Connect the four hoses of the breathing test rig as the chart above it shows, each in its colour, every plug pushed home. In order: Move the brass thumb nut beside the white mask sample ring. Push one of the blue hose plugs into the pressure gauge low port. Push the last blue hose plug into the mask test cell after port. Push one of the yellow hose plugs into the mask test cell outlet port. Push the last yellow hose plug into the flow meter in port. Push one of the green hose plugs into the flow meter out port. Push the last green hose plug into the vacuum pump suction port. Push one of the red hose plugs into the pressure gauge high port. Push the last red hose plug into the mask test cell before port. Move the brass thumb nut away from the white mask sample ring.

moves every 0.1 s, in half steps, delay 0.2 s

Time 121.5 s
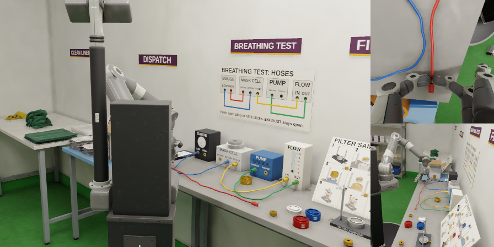C511 R475644699495600503433499426003t500484658i530610669m500510659r470608670e419525636

R480416520506532506500i500502498m500495498r500496502e497474458
R478416522508534506500t500504498i500501499m500494497r500493504
R480416522508536504500t500504498i500500499m500493497r500492504
R480416522508536504500t500505497i500501499m500493496r500493504
R480414522508534506500t500505498r500495502
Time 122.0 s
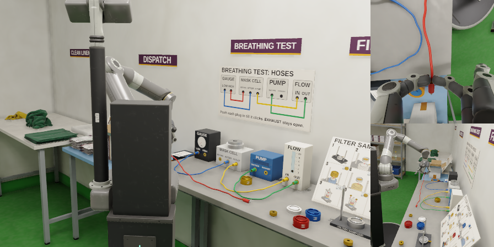C511 R471623704493599511417500444002t500484658i530608670m500510660r470605671e419517623

R480416522508534506500r500496502
R488428522508536506500
R496446522508536506500i500505497m500493496
R514476524508534506500
R533506527510532506500
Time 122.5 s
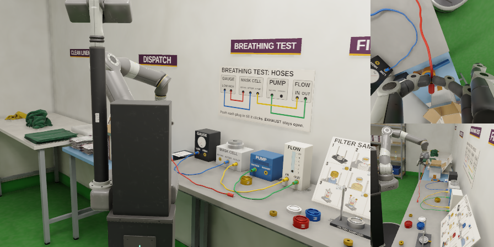C511 R466598710494597522402499479001t500485658i530603673m500510660r470595676e418512613

R555536529510534506500
R567556529508534508500t500503499i500503498m500495498r500504498
R573566529504534508500i500504497r500508496
R575568529502534508500i500505496r500509495
R575568531498534508500
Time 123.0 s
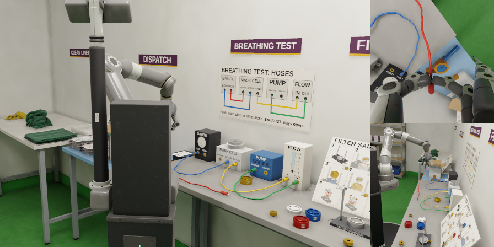C511 R476602718497595531401493512001t500485658i530608670m500510660r470595676e419515621

R575568531494534508500t500505497i500503498m500493496r500502499
R573568531490532508500i500503498r500497501
R571566529488532508500t500504498i500502498m500495497r500496502
R569562527486532508500i500503498r500500501
R565560527484528508500i500503498r500504498
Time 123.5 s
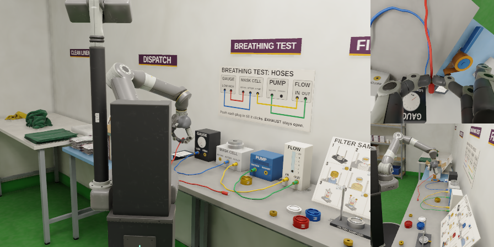C511 R497620726499596527411487544001t500485658i530610669m500510660r470603672e428526643

R558558525486524508500i500500499r500505497
R548554521488522506500i500502499
R534544515492516504500
R522534510496508502500i500498501r500502499
R512522506500504502500i500497502
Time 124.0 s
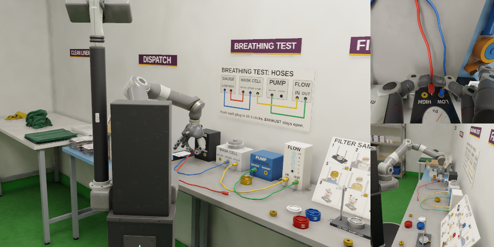C511 R513637733497599513427489567001t500485658i530611668m500510660r470605671e444540661

R504514502i500496502m500495498r500499501
R500506500t500503499i500497502m500496498r500499501
Ri500497502
hold
Rr500501499
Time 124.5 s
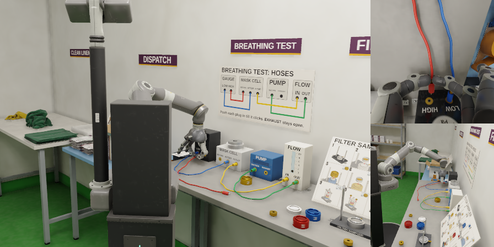C511 R517643734496599511430489571001t500485658i530609669m500510660r470606670e448545665

hold
hold
R506500504
R512500508
R516502510500502500500
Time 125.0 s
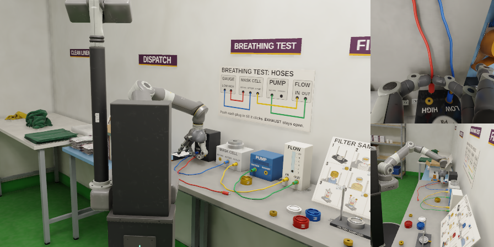C511 R517643734496599511430489570001t500485658i530607670m500510660r470607670e448545665

R520504512
R518502512
R514502510500500498500
R512500510
R508498510
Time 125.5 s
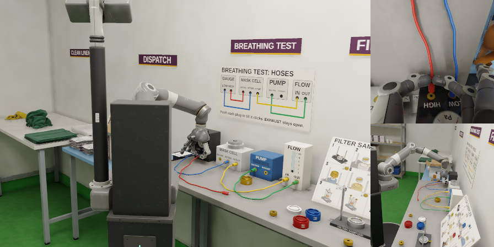C511 R521643738496599511431489571001t500485658i530607670m500510660r470607670e453547667

R506496508504496496500e492506502
R506494508508492492500m500496498
R506494512506492494500t500503498i500498501m500495497r500498501
R512494516504496496500t500504497i500497502m500494497r500495503
R518496516i500495503r500493504
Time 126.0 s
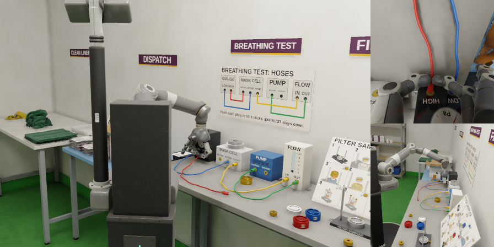C511 R522643739499599514427490568001t500485659i530607670m500509660r470607670e452549667

R520492518t500505497i500494503m500493497r500492504
R518494518t500506497m500492496r500493504
R520494520i500496502r500495503
Ri500495502r500496502
R522494520
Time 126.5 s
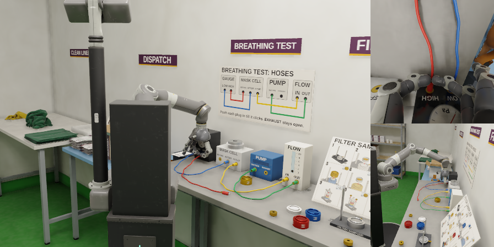C511 R523643741500599514426490567001t500485659i530600674m500509660r470598675e453549668

hold
R520496518
R516496514
R512496510
R506498506
R502498502
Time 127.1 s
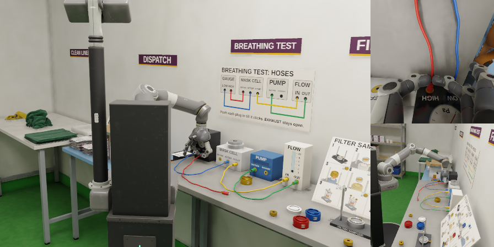C511 R523643740500599514427490567001t500485659i530596676m500509660r470595676e453549668

R500500500
R498500498
R496500498i500499501
Rt500505497m500494497
Rm500493497
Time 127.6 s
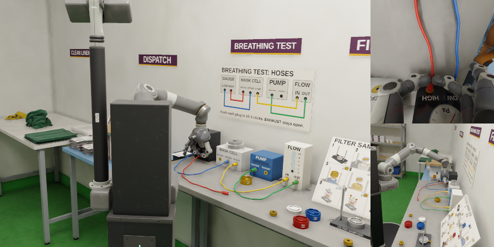C511 R523642740501599515427490567001t500485659i530596676m500509660r470595676e451548667

Rt500506497m500493496
hold
Rt500502497i500508496m500497497r500508496
R498500498t500496499i500520488m500506499r500517491
Rt500492500i500521487m500511500r500522487
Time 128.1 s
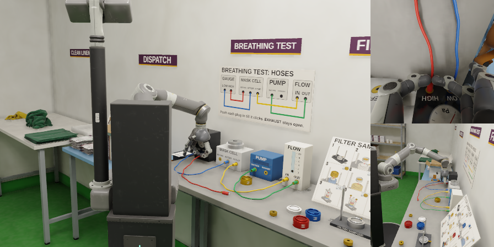C511 R523643740501599515427490567000t500485659i530595677m500509660r470595676e451548667

Rt500491501i500516489m500512501r500520487
Rt500494500i500513490m500508501r500515489
Ri500510492
Rr500504496
hold
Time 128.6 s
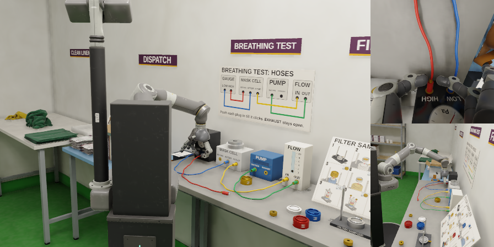C511 R523643740500599515427490567017t500478659i530616663m500519660r470619662e451548667

Rr500503497
Rr500505496
hold
R500498500r500503497
R500492500
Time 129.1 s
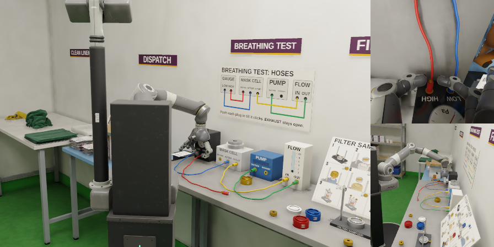C511 R523643740500599515427490567021t500476658i530625657m500521660r470622659e451548667

R498484496
R496476490502502500500
R496468482504504500500
R499466466508508498500
R503468450514512496500
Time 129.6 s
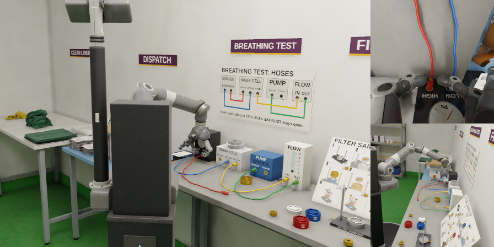C511 R522639739501599516427490568021t500476658i530625657m500521660r470625656e450546666

R505476436520518494500
R511484426522522492500e447460453
R514490420524524492500e449464453
R514492416524526492500
R516492410522526494500
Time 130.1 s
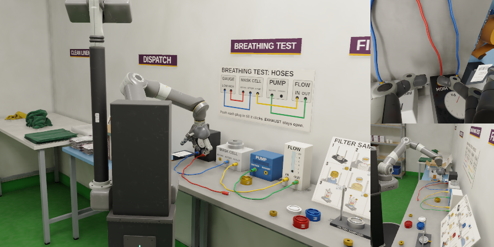C511 R524632725508595530436481575021t500476658i530625657m500521660r470625656e439534655

R518494406522528494500
R518496402520530496500e475470456
R518496398516530498500e479478462
R518498398512530500500e485478466
R520500396508532504500e491480470
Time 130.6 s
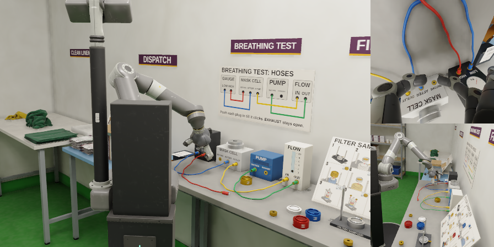C511 R528630700523585547456466583021t500476658i530625657m500521660r470625656e430523641

R522500396504534506500e496482474
R522502398498532510500e502484480
R522502398492532514500e508486488
R524502402488532516500e516490498
R524506408486530518500e524496510
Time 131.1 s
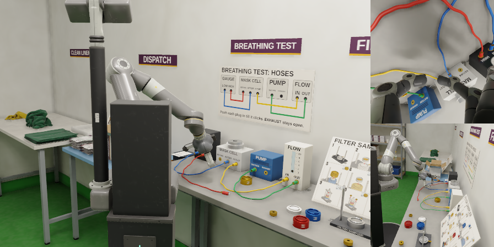C511 R534629671533583545484458589021t500476658i530625657m500521660r470625656e429518633

R522510412484530520500
R520512414484528522500
R518514420482526522500
R519514424482524524500
R519514430482522524500
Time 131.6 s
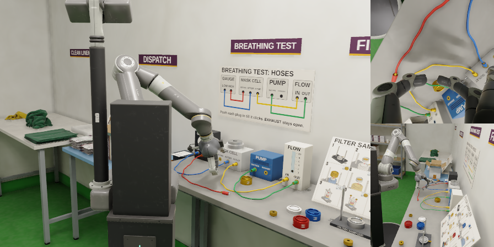C511 R538631648529592528514467593021t500476658i530625657m500521660r470625656e436515635

R519514436482520522500
R515512446484518518500
R511508462490514514500
R506504476494508508500
R504502488496504504500
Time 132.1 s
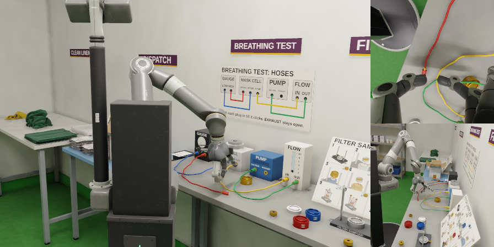C511 R543636626512599507540489591021t500476658i530625657m500521660r470625656e452518644

hold
R500500500
hold
hold
hold
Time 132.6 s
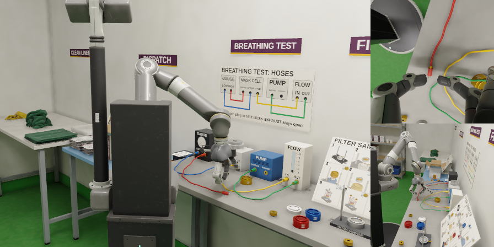C511 R543636623508600504544493589021t500476658i530625657m500521660r470625656e456519646

R500510500
R500522500
R498536502
R498544504
R498542504
R498532502
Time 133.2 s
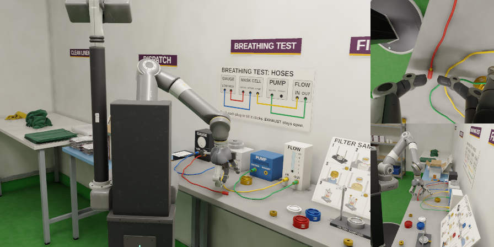C511 R543640623508600504544493589021t500476658i530625657m500521660r470625656e459520647

R498524500
R500520498
R500516500
R500510500r500499501
R500504500
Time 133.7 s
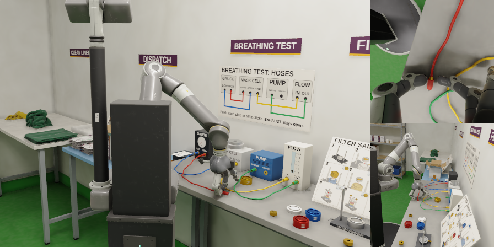C511 R543650624508600504544493589021t500476658i530625657m500521660r470625656e464522650

R500502500
Rt500504500m500496500
Rt500505500m500495500
Rm500495500
Rt500503501m500495500
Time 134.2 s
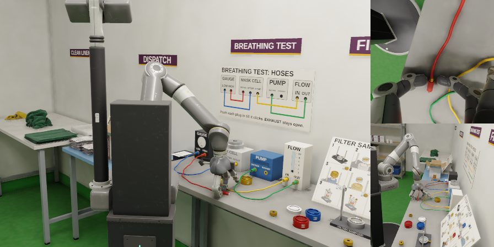C511 R543651624508600504544493589020t500477658i530625657m500520660r470626656e465523651

Rt500503501m500495500
Rm500495500
Rt500504500m500495500
Rt500500499i500499501m500497498
Rt500503498i500495504m500494497r500494505
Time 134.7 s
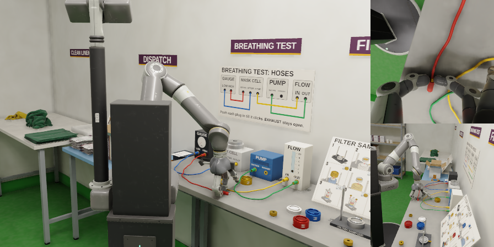C511 R543651624508600504544493589007t500482658i530625657m500513661r470626656e465523651

Rt500504497i500493506m500492495r500493506
Rt500503499i500493506m500495498r500493506
Ri500492506r500492506
Rt500503499i500492506m500496498r500492506
Rt500504499i500492506m500495498r500492506
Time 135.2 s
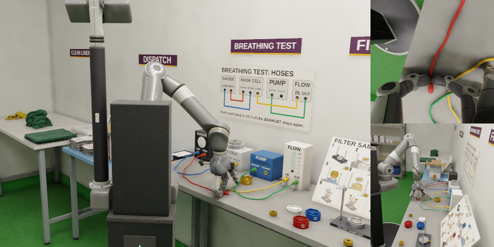C511 R543651624508600504544493589002t500484657i530618663m500510659r470622660e465523651

Rt500504498i500492505m500494497r500492506
Rt500505498i500492505m500493496
Ri500492505r500492505
Ri500492505r500492505
Ri500492505r500492505
R500498498i500493504m500492496r500492505
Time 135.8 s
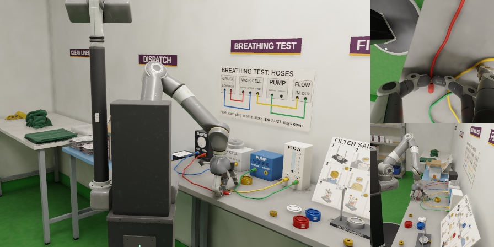C511 R543651624508600505544492589002t500485657i530608670m500510660r470613666e465522650

R500490498r500492505
R500480500500498500500r500492505
R498468506500496498500i500495502r500492505
R496458518502492494500t500504498i500496502m500494497r500492504
R493454532504488490500i500496502r500491504
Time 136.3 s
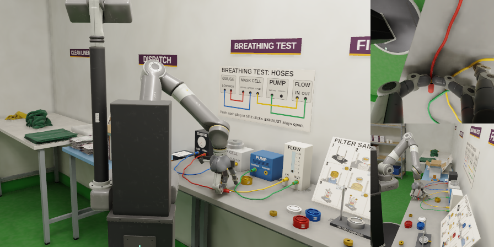C511 R543649624508600505544491590001t500485658i530603673m500510660r470606670e463521649

R491454546508482488500t500503499i500497501m500495498r500495502
R489458558510476484500m500494497
R489462564510472482500t500504498i500498501m500493497r500499501e433490467
R487464568510472482500t500505498i500498501m500492496
R489468574510470482500m500493497r500498501
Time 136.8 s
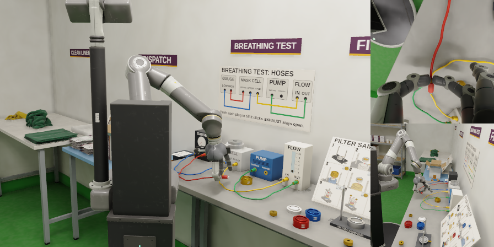C511 R541636636518597514526481595002t500485658i530597675m500510660r470596675e448516641

R489474576510468484500t500504498m500494497
R489480578508468486500i500503499m500495497r500502499
R488486582506468488500i500506497r500507497
R490492584502466490500i500508496r500509496
R492498586498466494500i500508496r500508496
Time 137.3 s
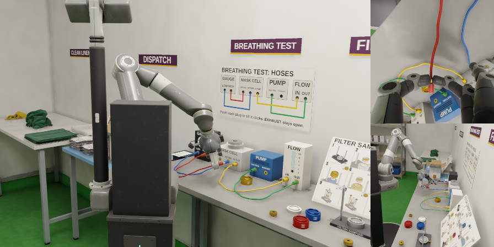C511 R538628657526592528494472596001t500485658i530597676m500510660r470596676e435515633

R496504586492466498500i500506496m500494497r500506497
R498508588488466500500
R498512586488468502500e523528546
R498514582486468504500i500502499r500501499
R500516580484470506500
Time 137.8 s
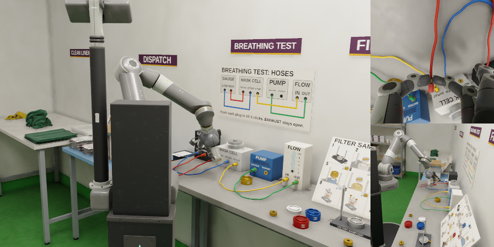C511 R537629679521593530465478591001t500485658i530605671m500510660r470606671e437517638

R501520576482472506500
R501522572480472508500
R501522568480474510500i500498501r500498501
R503526560484478508500i500497502r500497502
R501528550488482506500t500503499m500496498
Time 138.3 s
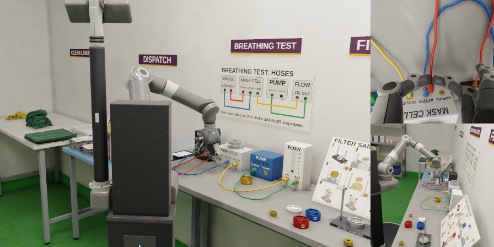C511 R536634702507598516439492579001t500485658i530607670m500510660r470607670e446528653

R499526534492486504500i500499501r500499500
R502524520494492504500i500501500r500501499
R502518510i500501499r500502499
R502510504i500501499
R500504500
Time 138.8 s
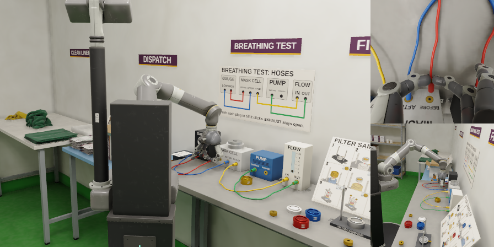C511 R537642712501600505429497571002t500485658i530606671m500510661r470605671e455538662

R500502500t500503498m500495497
Rt500504498i500498501m500494497r500498501
Ri500497502r500497501
Ri500498501r500498501
hold
R502500500t500503498m500495497r500501500
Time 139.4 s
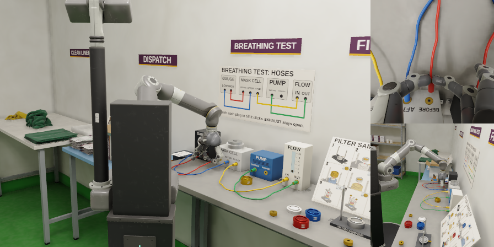C511 R537643713501600506429496571001t500485658i530605671m500510661r470604671e456539662

R508500504i500502499r500502499
R512500510
R516502514500502500500i500503499r500502499
R522500518i500501500r500501500
R526500522t500504498i500498501m500494497r500498501
R526500524i500498501
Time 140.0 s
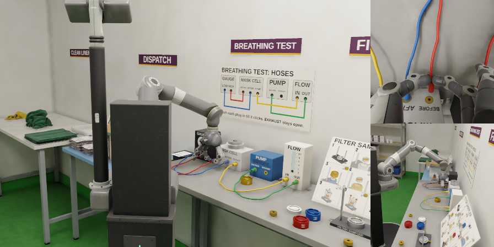C511 R538643713500600505428496569002t500485658i530606671m500510661r470606671e458540663

R523500526r500499500
R525500526502518496500
R527500529502516496500i500501499r500501500
R525498530502518498500i500502499
R525498530r500500499
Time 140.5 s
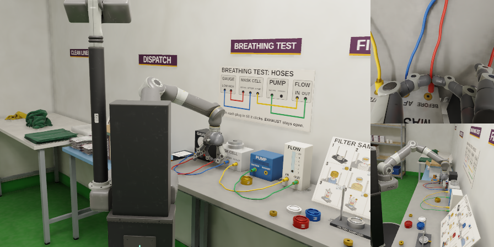C511 R540643715500600506422496563001t500485658i530605671m500510661r470606670e461541664

R525496530502528498500
R529496533
R529496535502534498500
Ri500500499r500498502
R527494535i500499500m500493496
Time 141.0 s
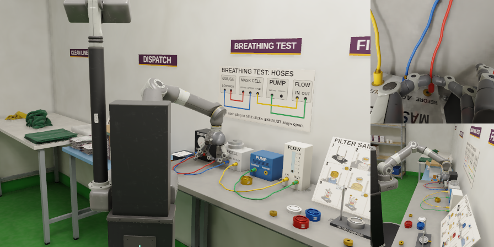C511 R543643717500600505417497555001t500485658i530607670m500510661r470611667e464542665

Rt500505497i500497502m500492496r500495503
R525496532i500494503r500492505
R521496528i500492504m500491495
R520496524
R516498518i500496502m500493497r500492505
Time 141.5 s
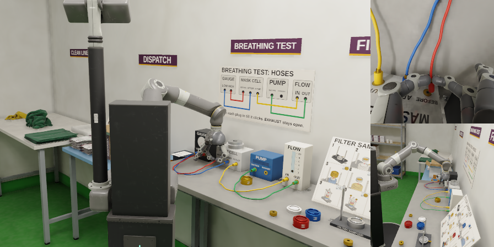C511 R543643717500600505417498555001t500485658i530604672m500510660r470614665e464543665

R512498514t500504498i500502499m500494497r500493504
R510498512i500505498r500494504
R508498508i500507496r500496503
hold
Ri500504498r500496503
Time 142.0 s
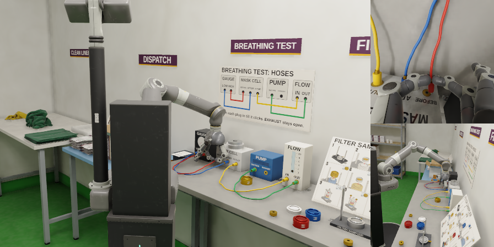C511 R542643717501600506417497556001t500485658i530600673m500510661r470612666e462542665

hold
hold
R512498510502526500500
R508498506504526502500i500501499
R504498498508526504500
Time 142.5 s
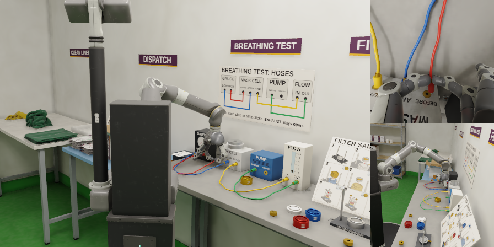C511 R541643717501600506419497559001t500485658i530607670m500510661r470612667e462541664

R500496492512524506500
R496494490516524510500
R490496488518522512500
R490498490516520512500
R490500492512512510500
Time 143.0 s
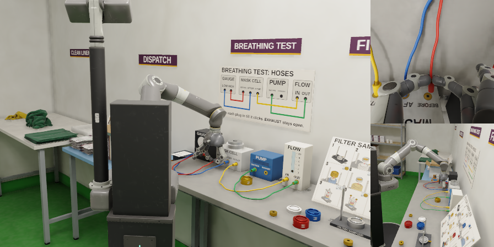C511 R540643715497599514424489564001t500485658i530608669m500510661r470609669e461537662

R494500496i500499501r500498501
R498500498502504502500t500503498i500498501m500496497
R498500500
Ri500499500
Ri500501500m500495498
